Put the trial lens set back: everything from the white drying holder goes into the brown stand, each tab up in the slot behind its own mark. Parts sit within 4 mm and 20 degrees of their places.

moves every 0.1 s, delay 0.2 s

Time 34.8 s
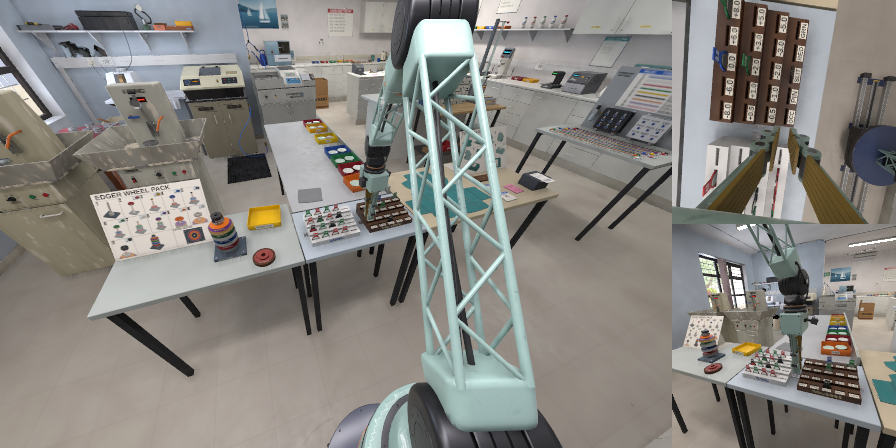C541 R539673465501600501533500406018e544503383

R454505484
R459509485
R472514490
R484518494
R494518498
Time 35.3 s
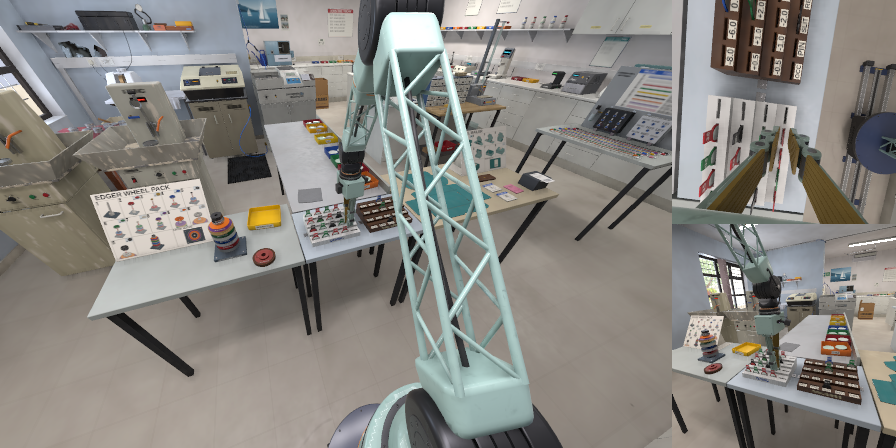C541 R515676456501600501533500406018e528501380

R498512499
R500506500
hold
hold
hold
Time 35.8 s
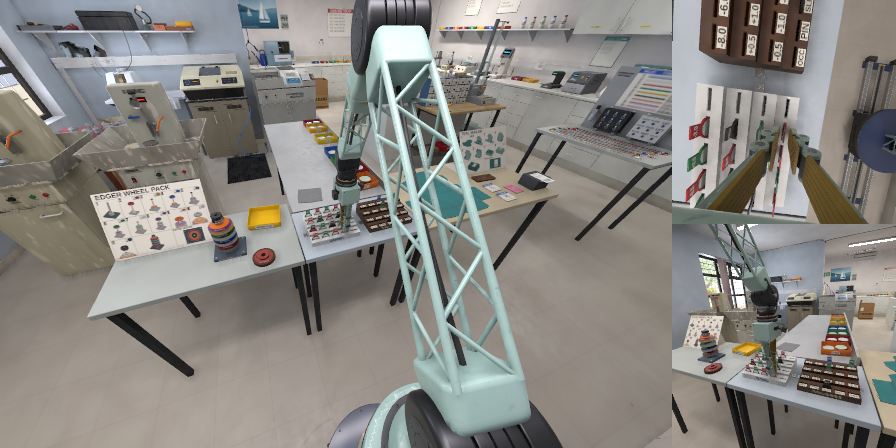C541 R512683455500600500533500406018e525505383

R500500500500500500482
hold
hold
hold
hold
hold
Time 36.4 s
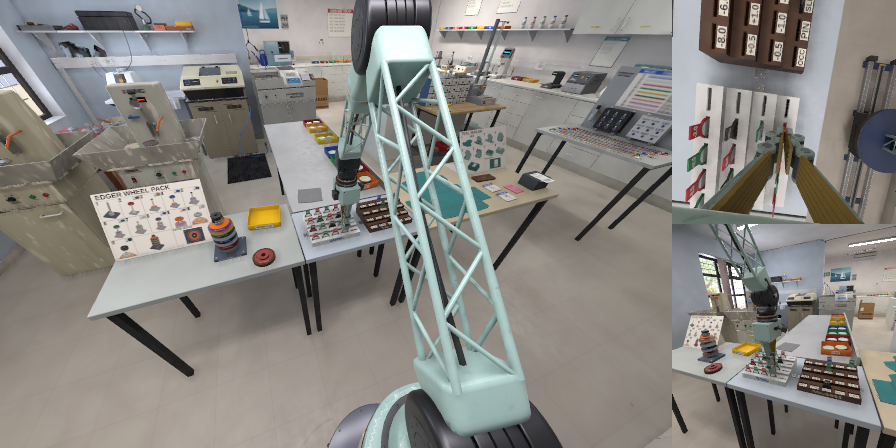C541 R512683455500600500533500406002e525505383

R500499500
R500494500
R500487500
R501478501
R502470503
R506464510
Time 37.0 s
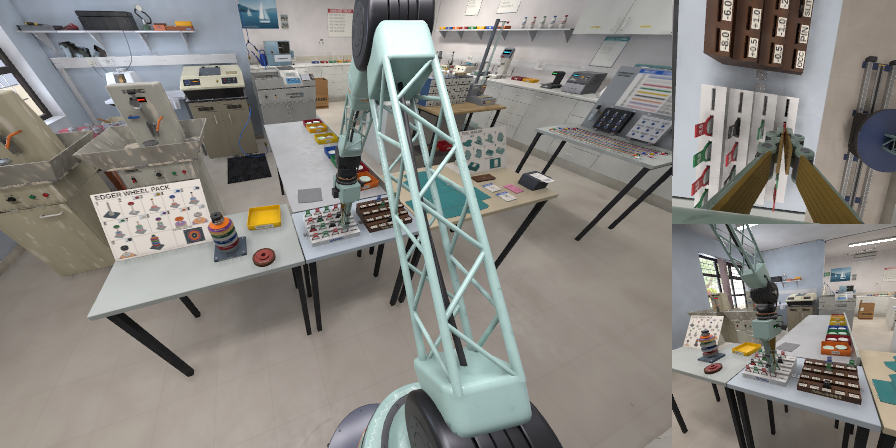C541 R512680455500600500533500406002e525504382

R510463519
R516471530
R521481538
R524491543
R525495544
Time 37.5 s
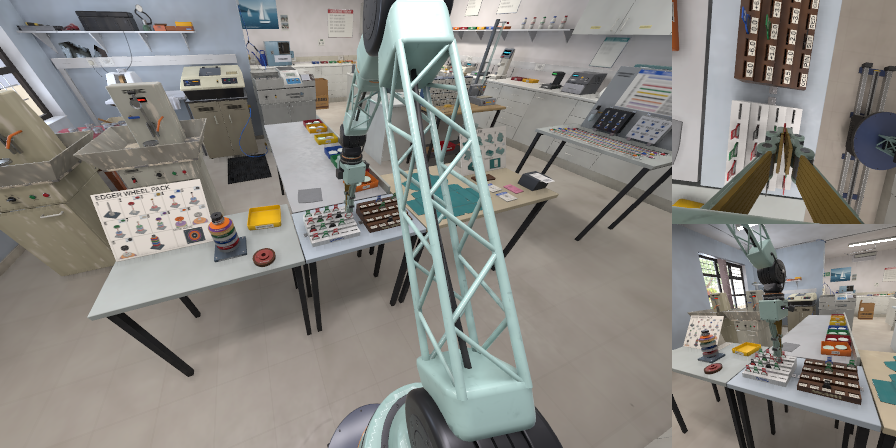C541 R517662463500600500533500406002e529498378

R525499545
R524502545
R524506543
R522510540
R517516530
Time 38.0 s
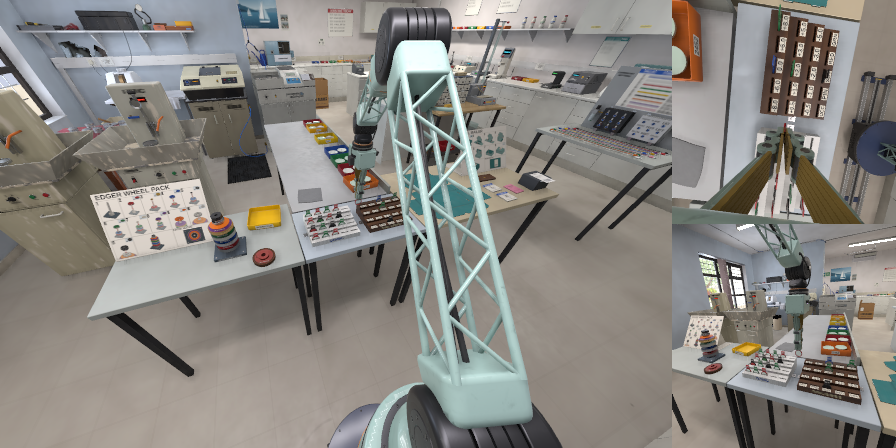C541 R531659489500600498533498406002e537511389

R511519519
R505516509
R502512503
hold
R500502500
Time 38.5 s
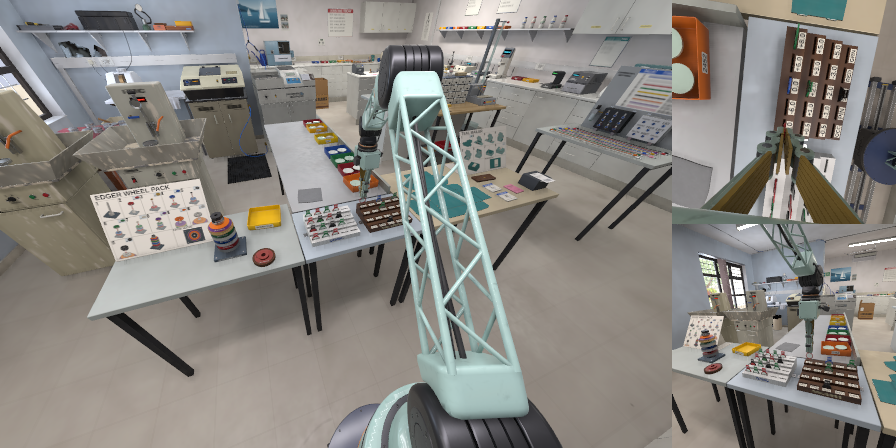C541 R537666500500600499533499406002e542524398

hold
hold
R500504501
R500508501
R500512500
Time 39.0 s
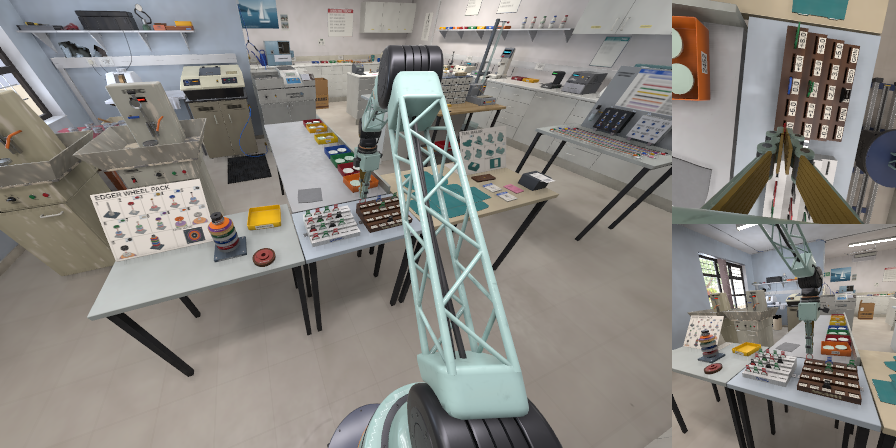C541 R537667500500600500533500406002e541524398

R500513499
R500511500
R500509500
hold
hold
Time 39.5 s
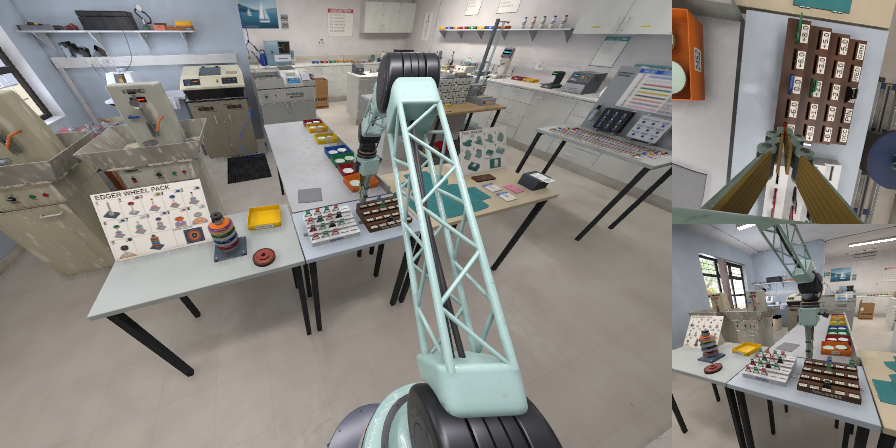C541 R537673500500600500533500406002e541527400

hold
R500500500500500500512
hold
hold
R500498500
R500491500
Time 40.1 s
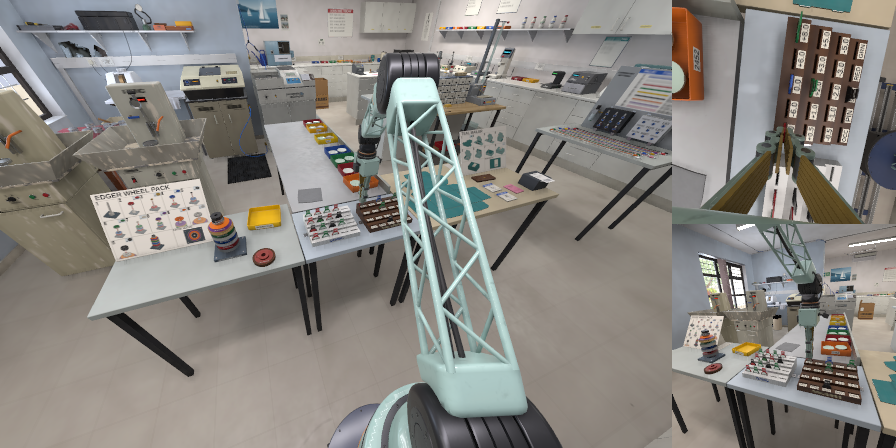C541 R537674500500600500533500406010e541528400

R499484498
R492479491
R484479481
R474486469
R467496461
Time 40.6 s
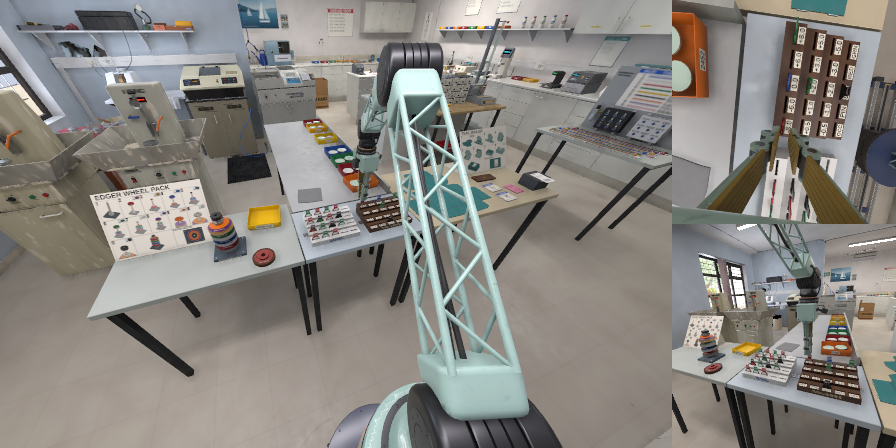C541 R535667497500600500533500406018e541523397

R465505458
R465509458
R466514460
R469518463
R478522473
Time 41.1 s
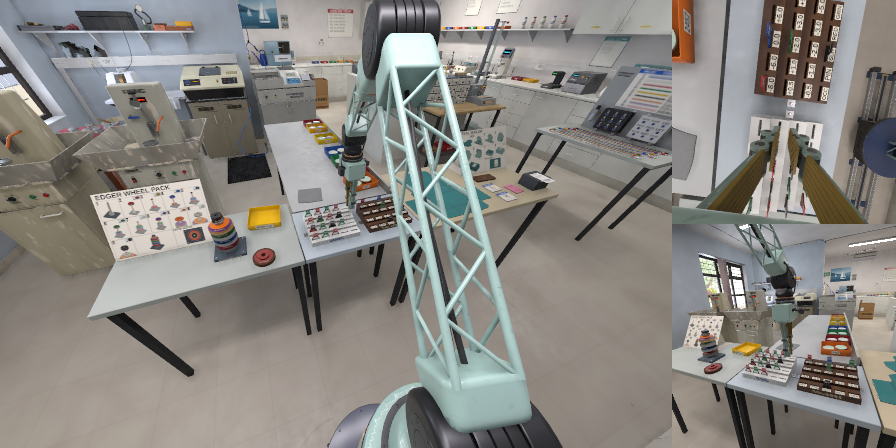C541 R517667476501600502533501406018e530508386

R488524484
R495522493
R498515498
R500507501
hold
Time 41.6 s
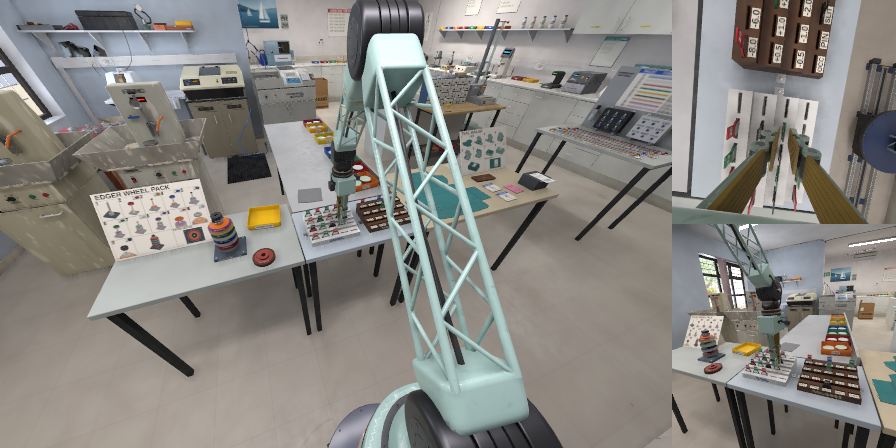C541 R509679466501600500533500406018e523508385

hold
hold
R500500500500500500482
hold
hold
hold
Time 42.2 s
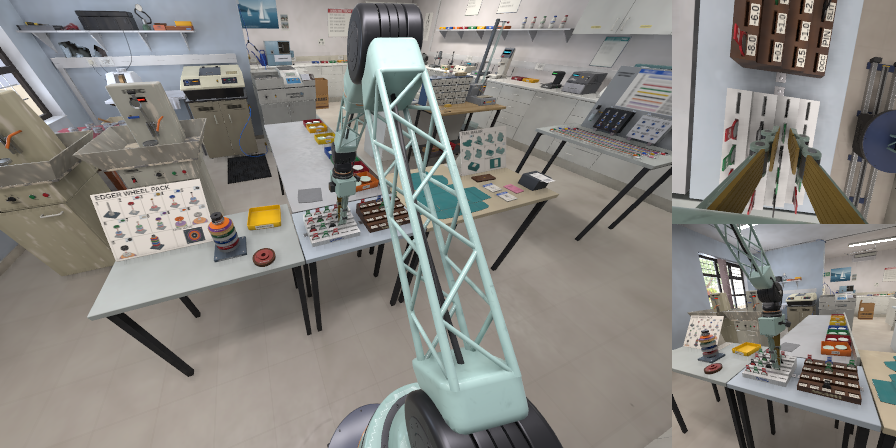C541 R509680466500600500533500406018e523510386

R500499500
R500494500
R500488500
R500478500
R502471502
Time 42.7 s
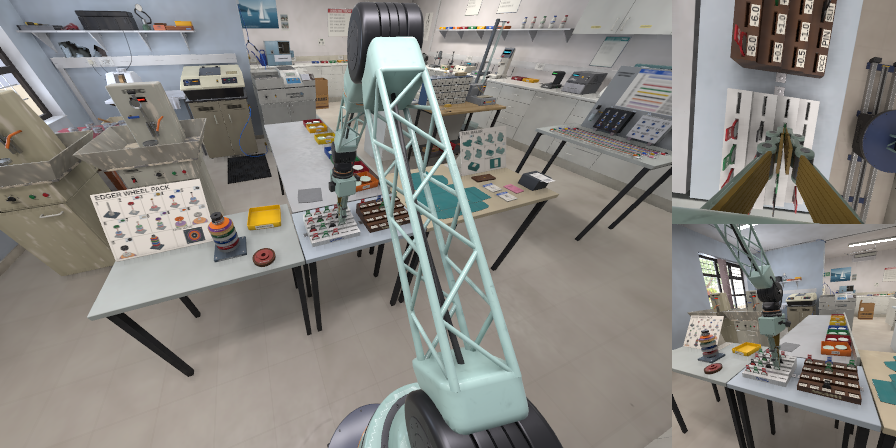C541 R509679466500600500533500406002e523509386

R509468506
R518473513
R528482520
R536491526
R540499529
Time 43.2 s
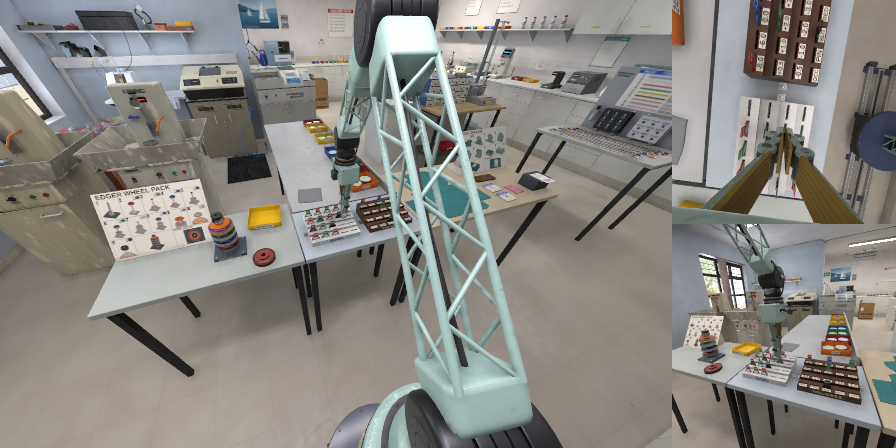C541 R513665469500600501533500406002e527502381

R540502529
R539505528
R536508526
R527514519
R516518512
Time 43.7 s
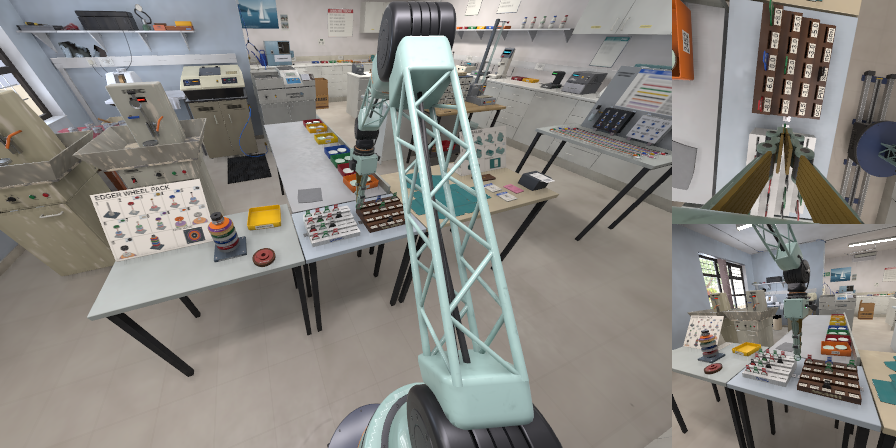C541 R533663484499600499533499406002e539510388

R507517506
R502511502
R500505499
R500502499
hold
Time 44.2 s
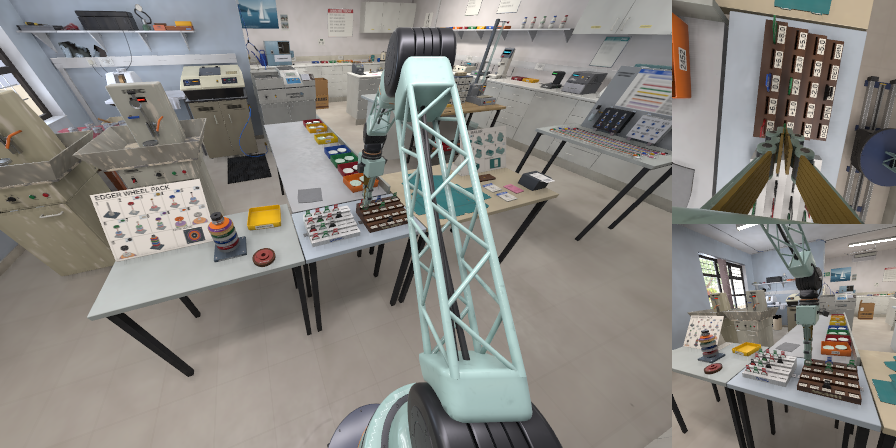C541 R541670490500600499533499406002e544517394

hold
R500504500
R500508500
R500512500
R500512500
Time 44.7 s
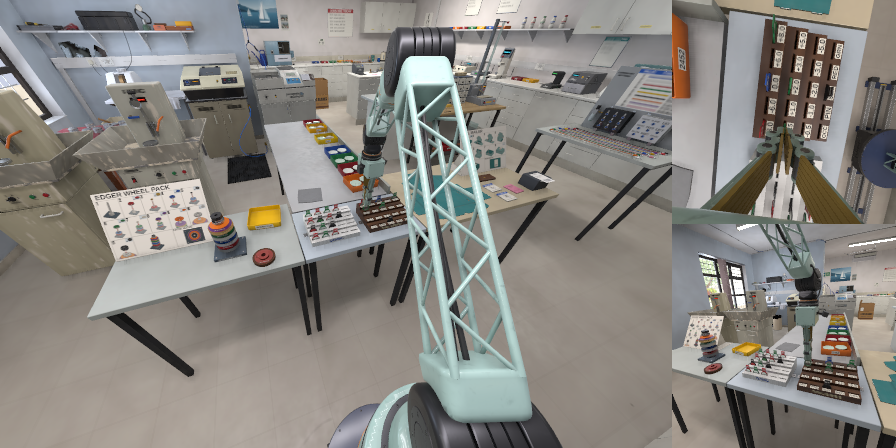C541 R541671490500600500533500406002e544517394

R500511500
R500508500
hold
R500501500
hold
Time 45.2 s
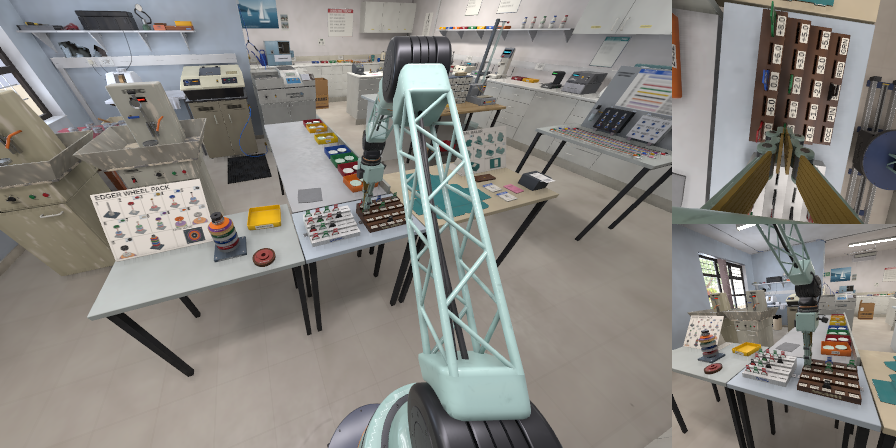C541 R541677489500600500533500406002e544521396

hold
R500500500500500500512
hold
R500499500
R500498500
R500493500
R498487500
R491481497
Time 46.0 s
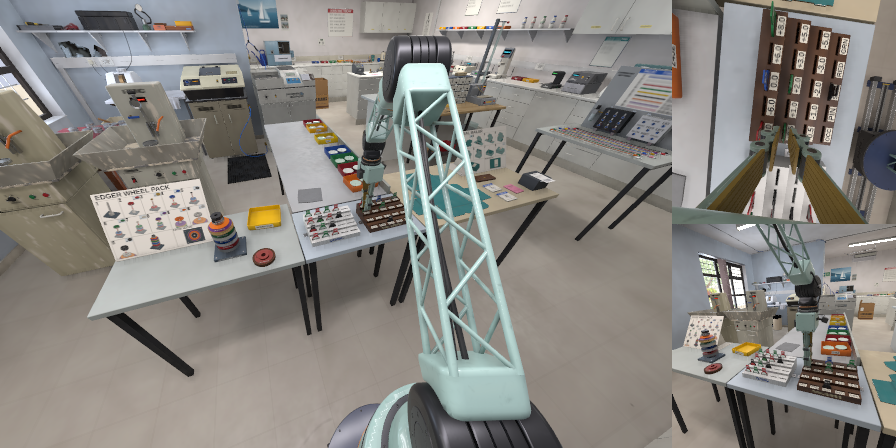C541 R541676489500600500533500406018e544520396

R481480493
R467485488
R457492485
R453498484
R454502484
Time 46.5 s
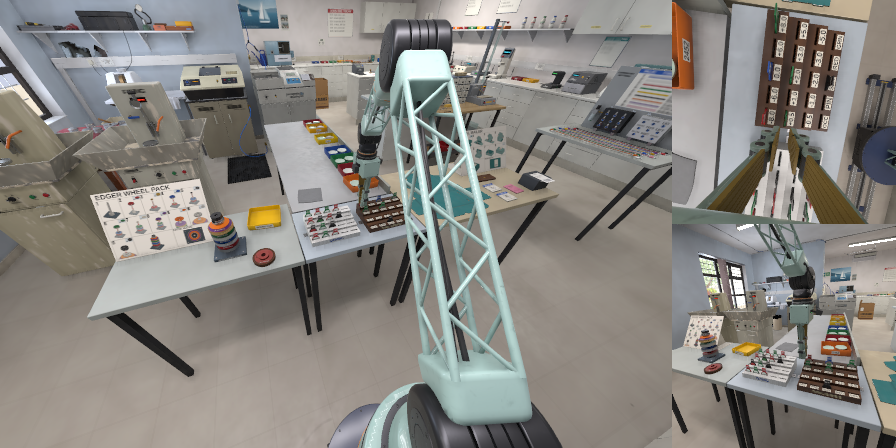C541 R533668487500600501533500406018e539514391

R456506485
R461510486
R473515490
R486517495
R495516498
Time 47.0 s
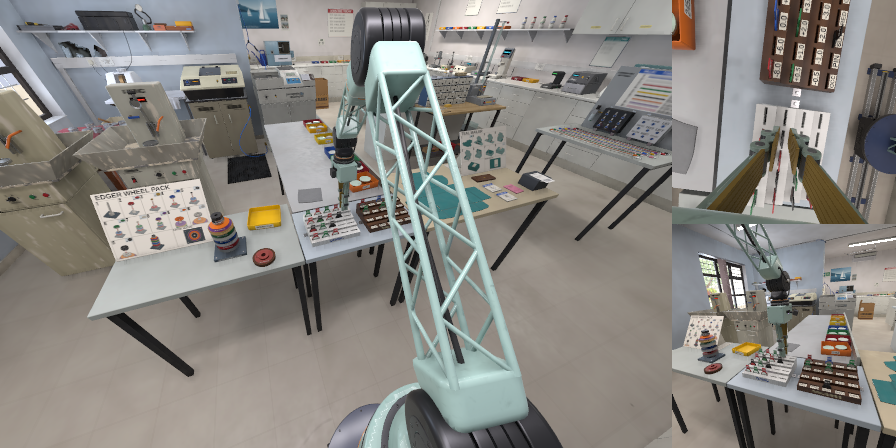C541 R509670478501600500533500406018e524511387

R499512500
R500506500
hold
R501500500
hold
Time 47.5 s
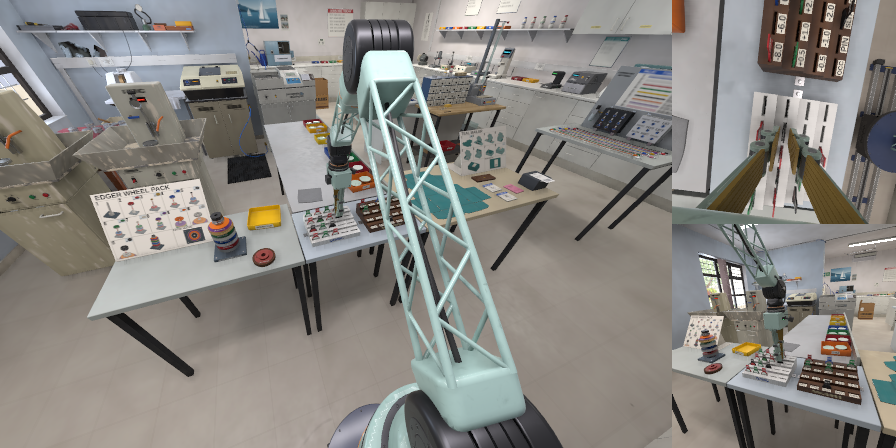C541 R505677477501600500533500406018e521515389

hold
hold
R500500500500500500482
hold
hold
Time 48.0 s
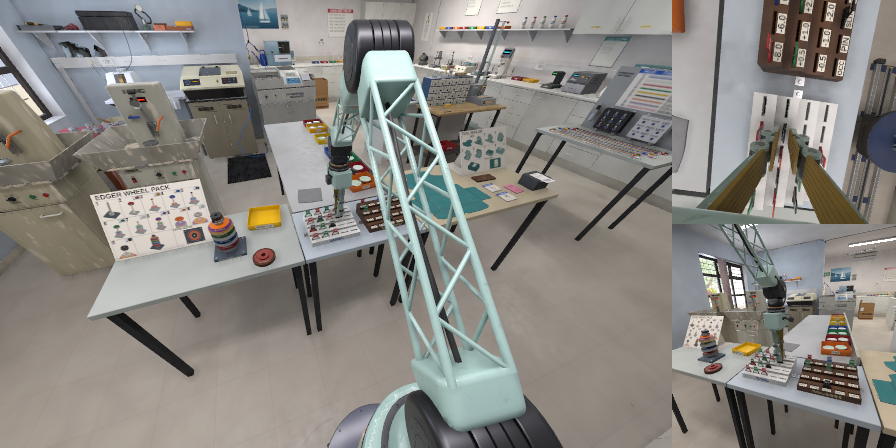C541 R505677477500600500533500406018e522515390

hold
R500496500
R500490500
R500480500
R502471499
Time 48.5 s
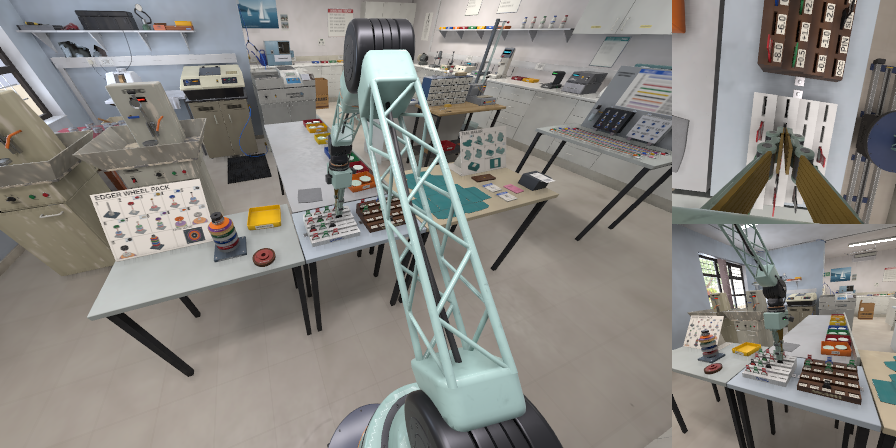C541 R505676477500600500533500406002e522514389

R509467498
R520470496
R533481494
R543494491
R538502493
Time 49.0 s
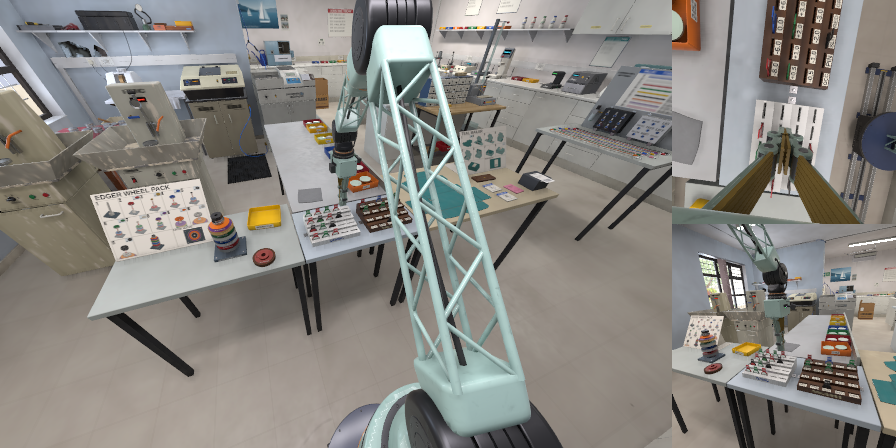C541 R511661475500600501533501406000e525505383

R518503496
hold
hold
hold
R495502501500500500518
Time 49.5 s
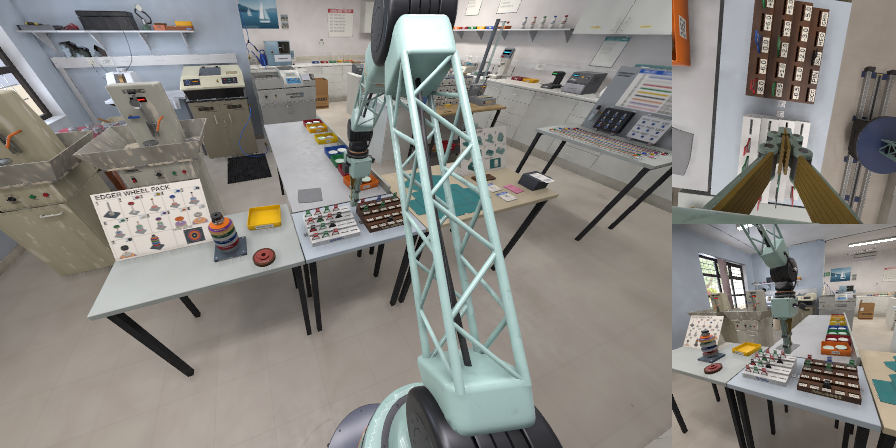C541 R523661473500600500533500406000e534502382

R488504502
R477508505
R469513507
R467519508
R469523506
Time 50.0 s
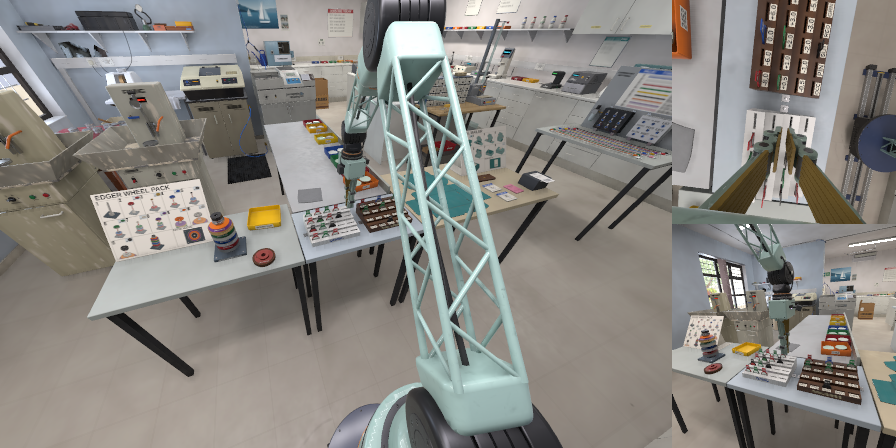C541 R516663474500600500533500406016e530504383

R480523505
R491521502
R498516501
R500511500
hold
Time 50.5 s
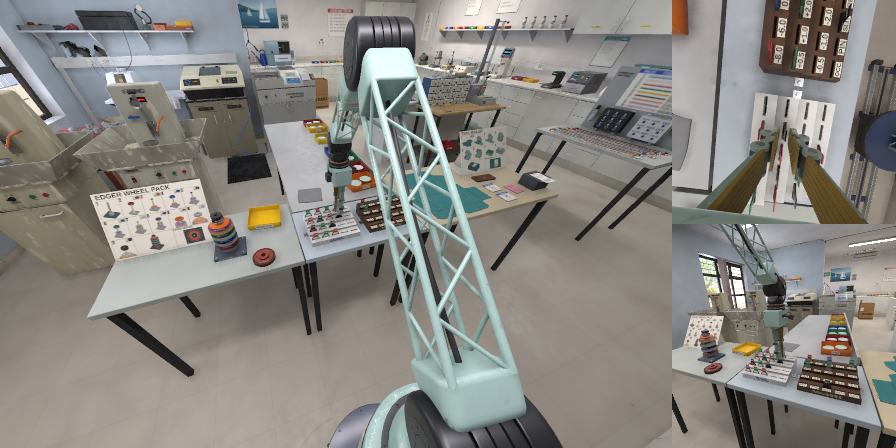C541 R505675477501600499533499406018e522513389

R501501500
hold
hold
R500500499500500500482
hold
hold
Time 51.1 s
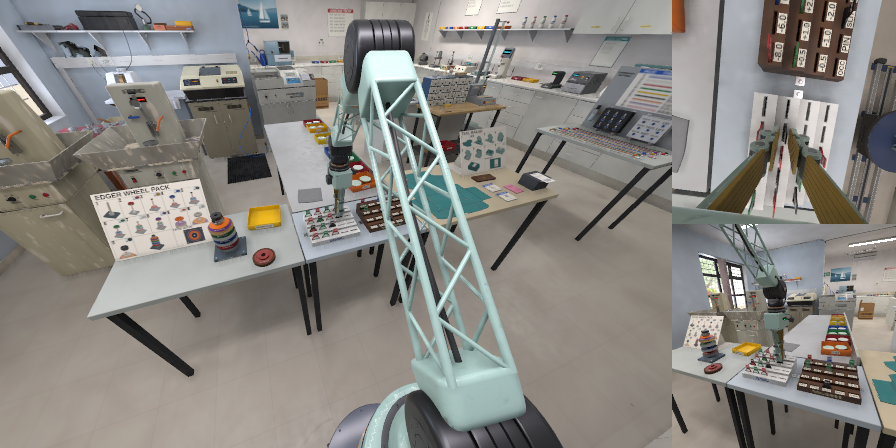C541 R505677477500600500533500406018e522515390

hold
R500499500
R500494500
R500486500
R501474500
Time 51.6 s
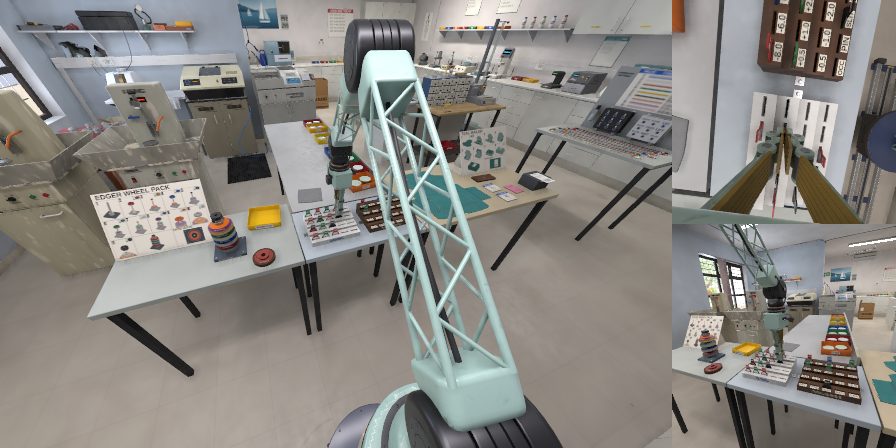C541 R505677477500600500533500406002e522514389

R504465499
R514464497
R525472495
R538487493
R547500491
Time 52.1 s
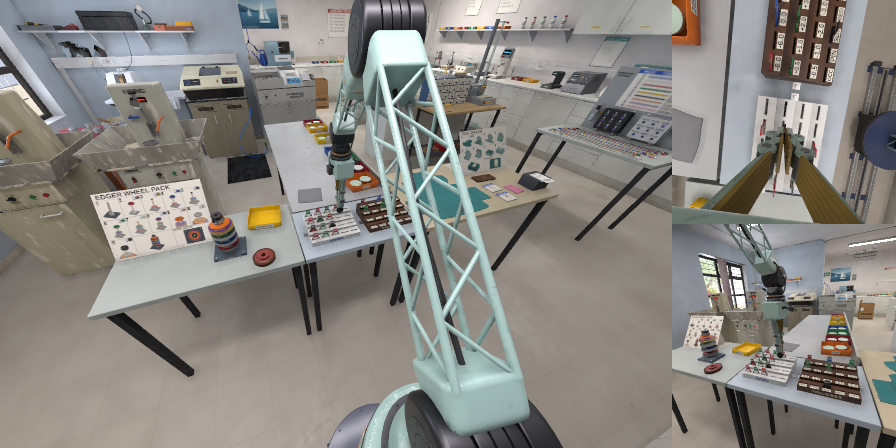C541 R508662476500600501533501406002e524506384

R551511490
R550516489
R548521490
R545523491
R535524493
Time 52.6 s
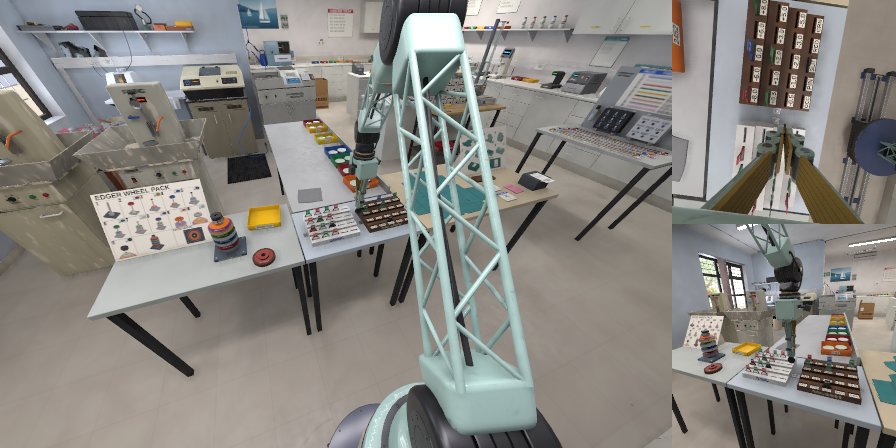C541 R532663471499600500533501406002e539501382

R524522494
R512517497
R503512499
R499506500
hold
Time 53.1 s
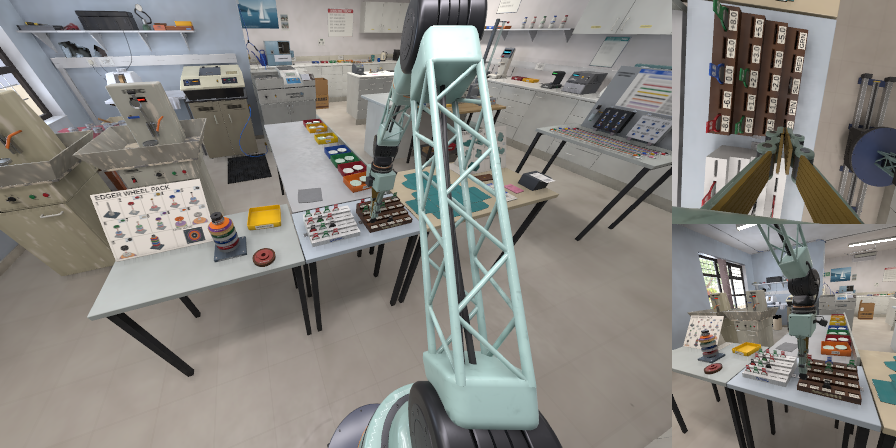C541 R549675468499600500533500406002e549506385

hold
hold
R500504500
R501508500
R501512501
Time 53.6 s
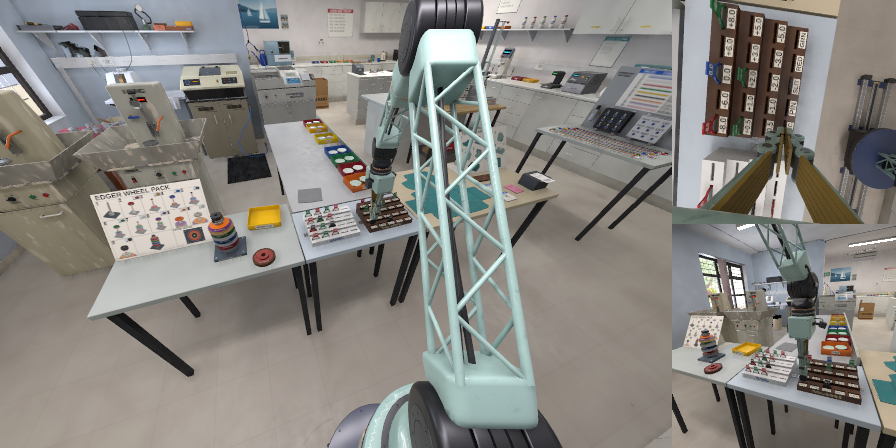C541 R549676468500600500533500406002e548507386

R500512500
R500511500
R500508500
R500504500
hold
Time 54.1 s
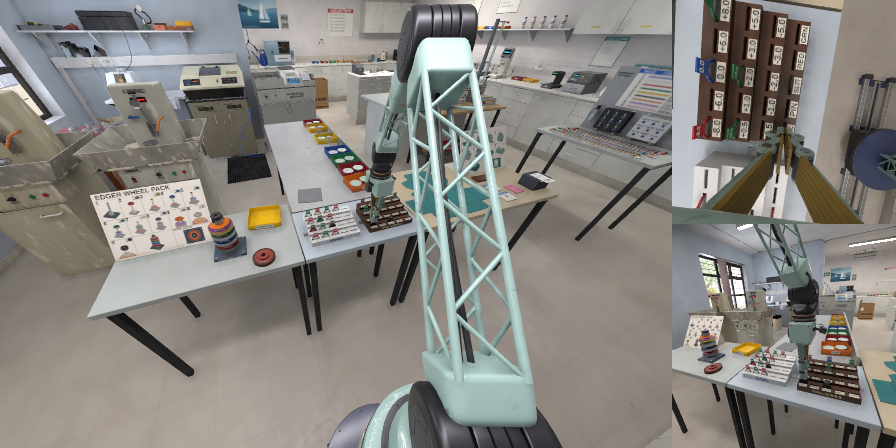C541 R549682468500600500533500406002e548510389

hold
R500500500500500500512
hold
R500499500
R500498500
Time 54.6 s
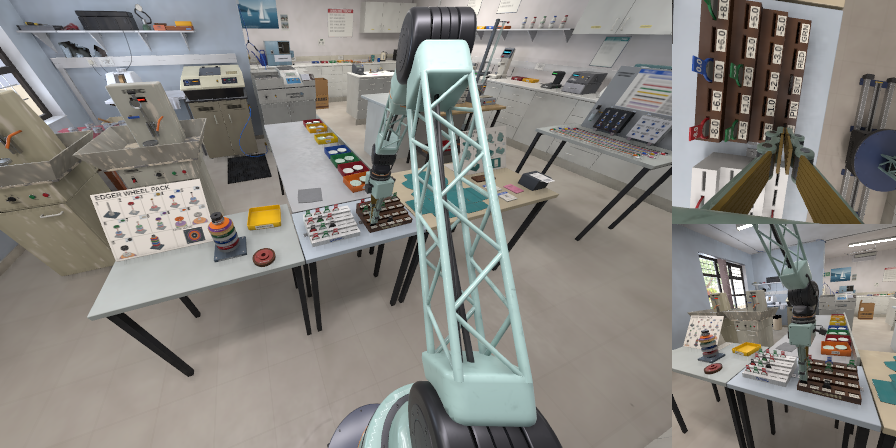C541 R549683468500600500533500406006e548510389

R500492500
R498485501
R488478504
R477474509
R465476515
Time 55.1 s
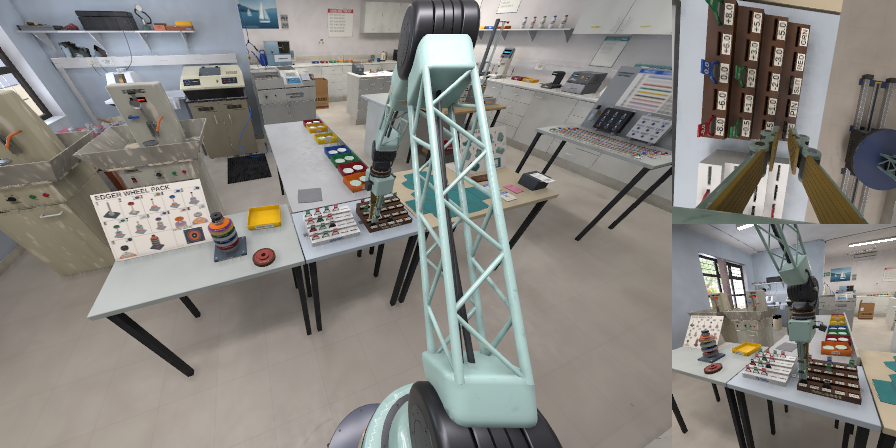C541 R548678468500600500533500406018e548508388

R458481518
R453487520
R452489520
R452491520
R452494520
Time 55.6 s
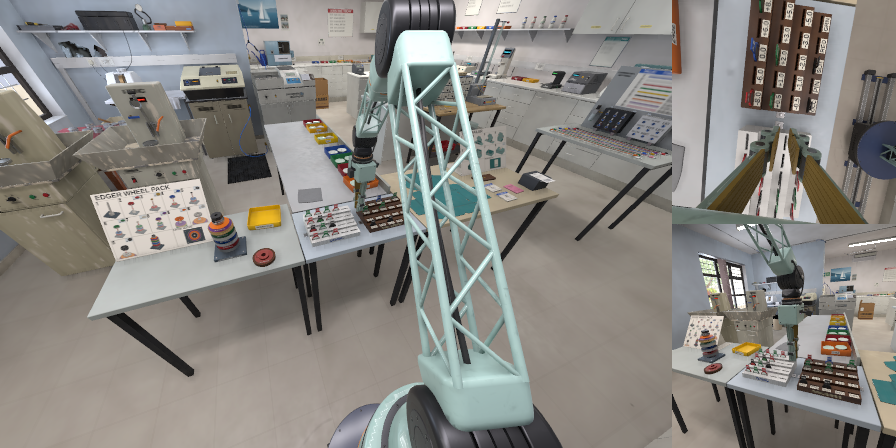C541 R527667477501600500533500406018e537507386

R455500519
R460507517
R473515511
R486521506
R496520502
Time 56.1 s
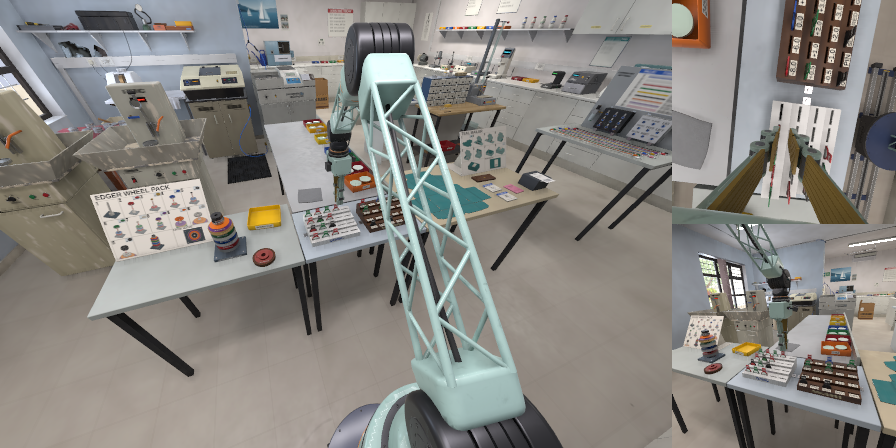C541 R503667487501600499533499406018e522516390

R500515500
hold
R501502500
hold
hold
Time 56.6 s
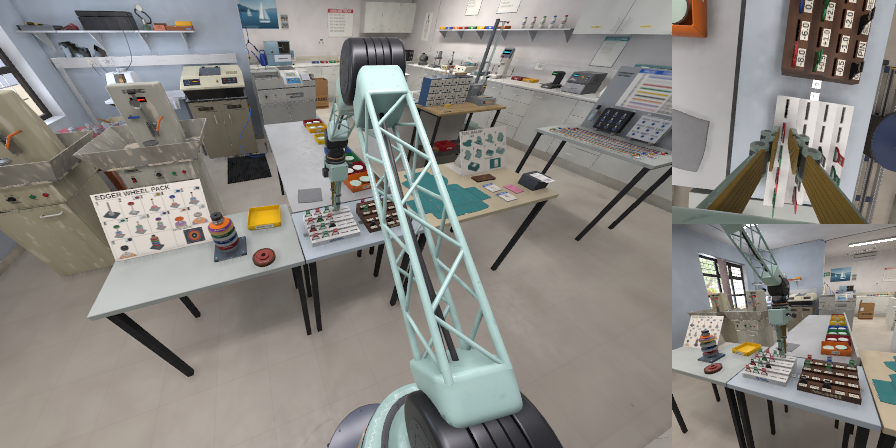C541 R501674487500600500533500406018e520521393

R500500500500500500482
hold
hold
hold
hold
hold
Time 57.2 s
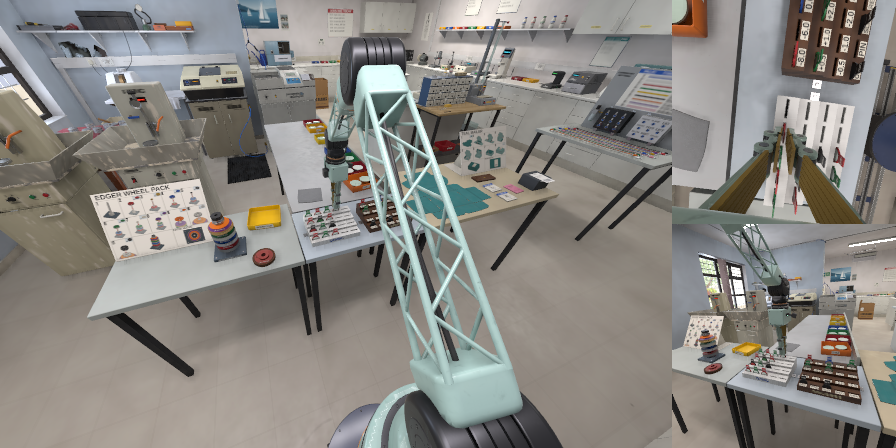C541 R501674487500600500533500406002e520521393

R500496500
R500490500
R500480500
R501470500
R508464500
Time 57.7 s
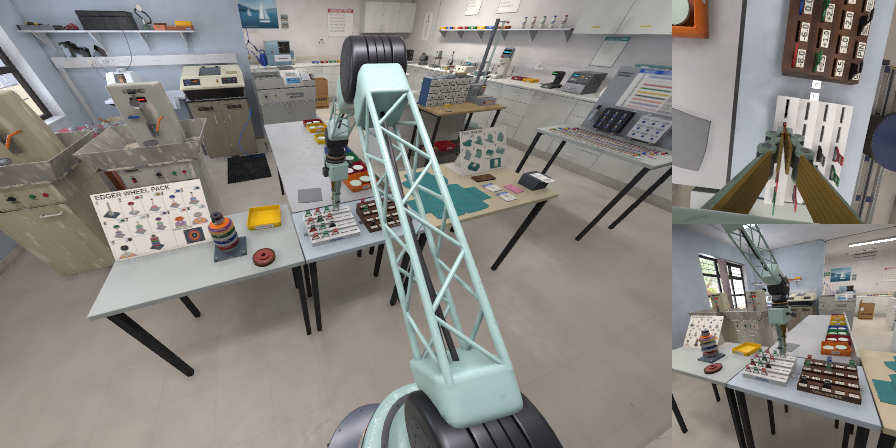C541 R501672487500600500533500406002e520520393

R519464501
R532472501
R543486502
R550498502
R552506502
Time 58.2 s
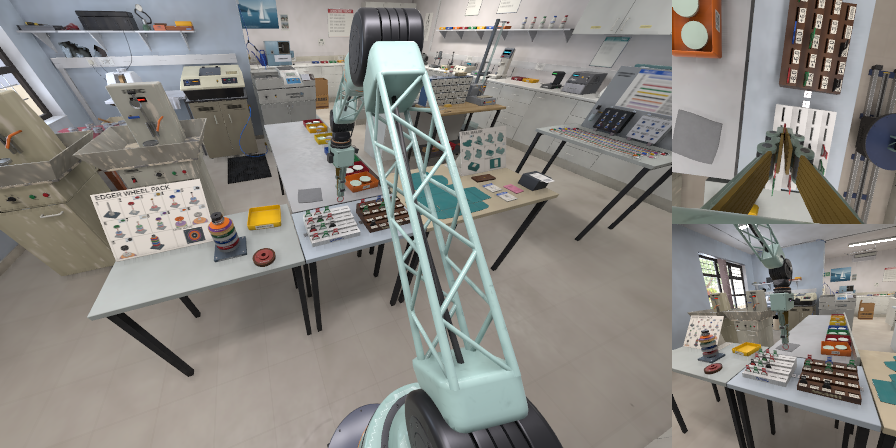C541 R509655488500600501533501406002e526510387

R552509502
R552511503
R552511503
R552510502
R551510502
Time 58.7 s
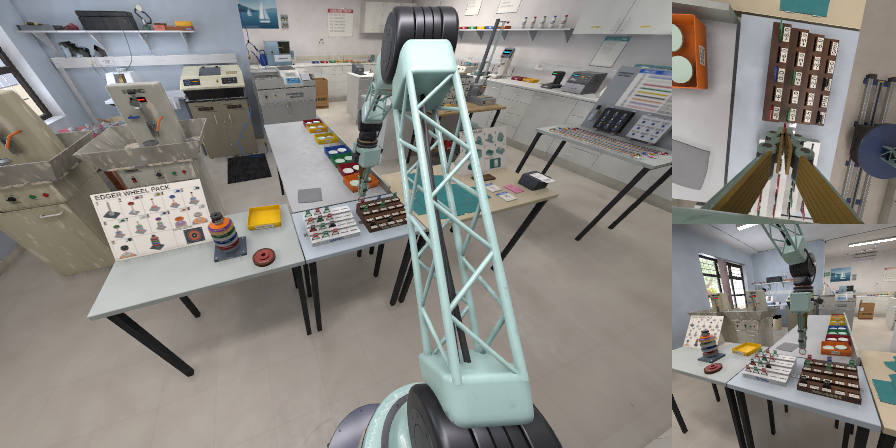C541 R537657489499600500533500406002e542511389

R551512502
R550514502
R549516502
R542517502
R532519501
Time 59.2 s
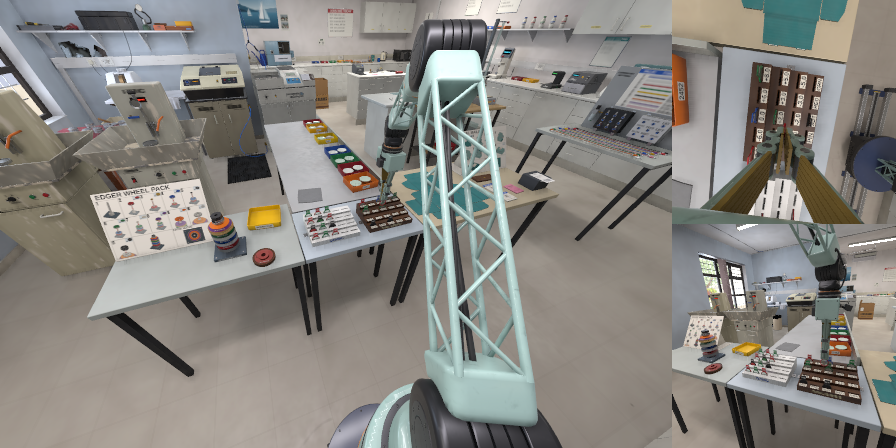C541 R565664490499600499533500406002e558515392

R520517501
R509513501
R502507500
hold
hold
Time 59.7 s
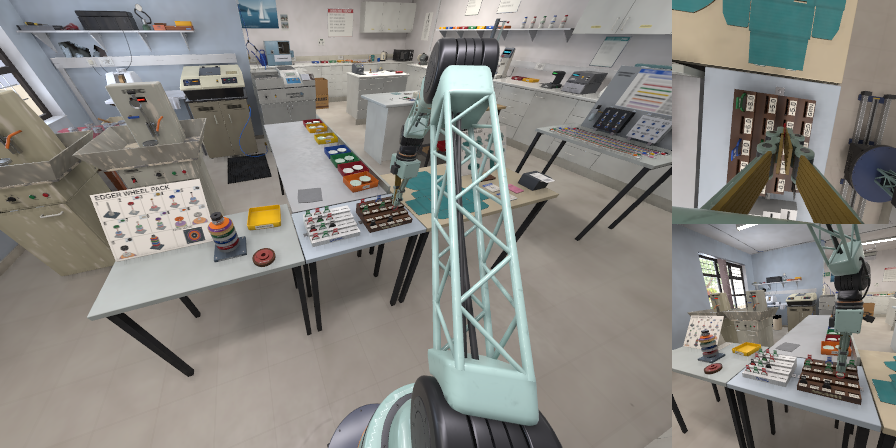C541 R580673491499600499533500406002e567522395

R499500500
hold
hold
R500504500
R500508500
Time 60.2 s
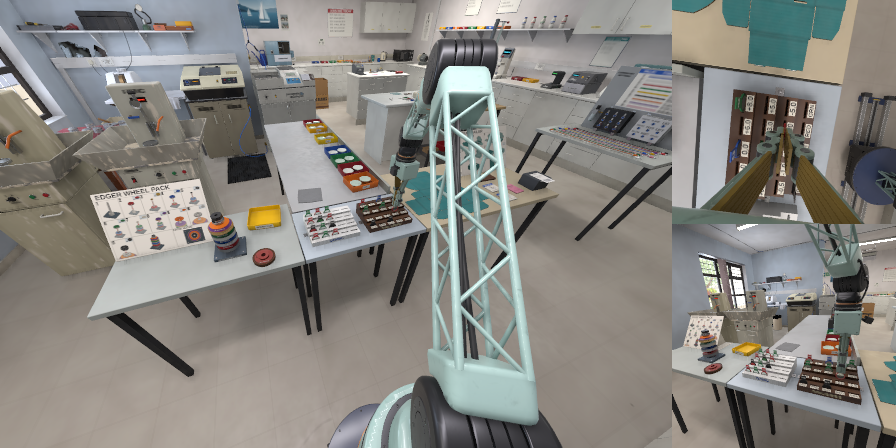C541 R580674491500600500533500406002e567522395

R500512500
R500512500
R500511500
R500508500
hold
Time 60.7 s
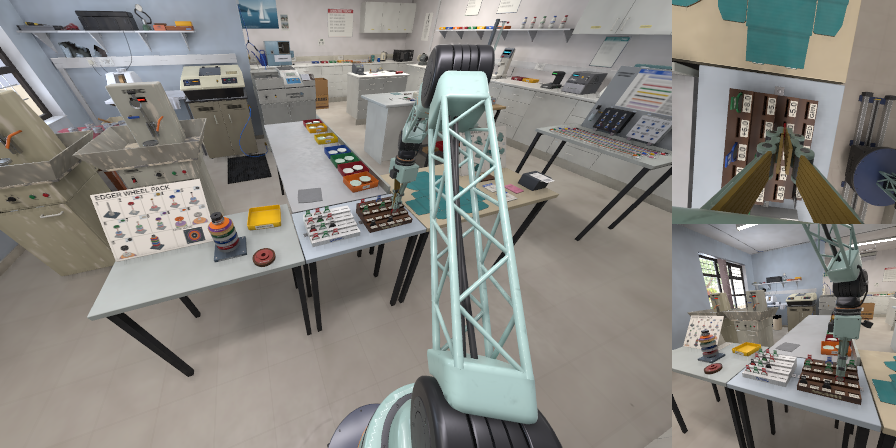C541 R580678491500600500533500406002e567524397

hold
hold
R500500500500500500512
R500499500
hold
R500498500
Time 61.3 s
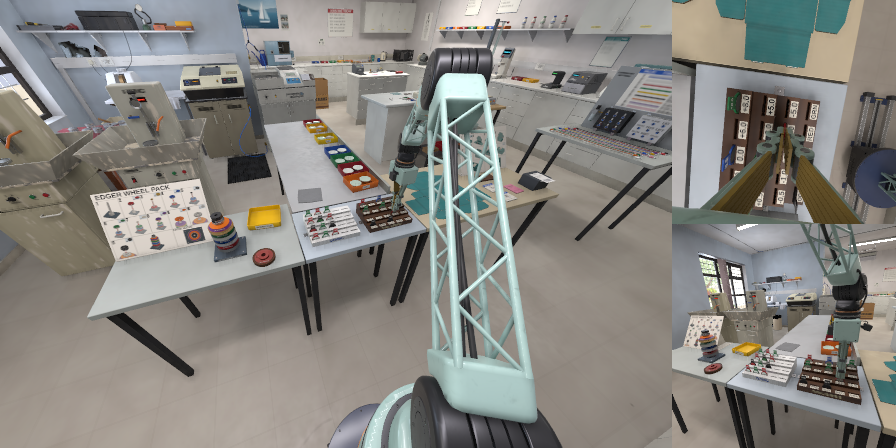C541 R580680491500600500533500406002e567525397

R500492500
R498485499
R489479494
R478478489
R466482483
